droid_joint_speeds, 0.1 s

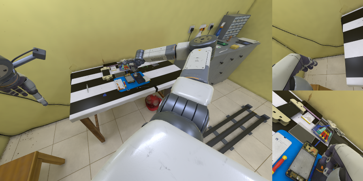R joints -3 99 -16 100 63 -44 58, 491 -583 105, 0 -1 -100, 86 -52 1, 29, tips 16 17 107, 16 77 107, 6 44 74, -10 40 66, -22 39 60. L joints 97 14 -78 95 62 -96 77, 563 -34 285, 0 0 -100, -100 0 0, 96, tips 15 12 123, 21 -106 124, 4 -106 125, -13 -107 122, -28 -104 102. Torso joints 577. Base. Camera 96 -65 570, 40 -57 -72, -82 -57 0

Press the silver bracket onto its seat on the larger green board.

[0.00, -0.01, 0.03, 0.02, -0.02, -0.03, 0.01, 0.70, 0.000, 0.000, 0.000, 0.000, 0.000, 0.000, 0.000, 0.000, 0.000, 0.000, 0.000, 0.000, 0.000, 0.000, 0.000, -0.01, 0.02, 0.00, 0.01, 0.00, 0.01, -0.01, 0.00, 0.000, 0.000, 0.000, 0.000, 0.000, 0.000, 0.000, 0.000, 0.000, 0.000, 0.000, 0.000, 0.000, 0.000, 0.000, 0.000, 0.000, 0.000, 0.00]
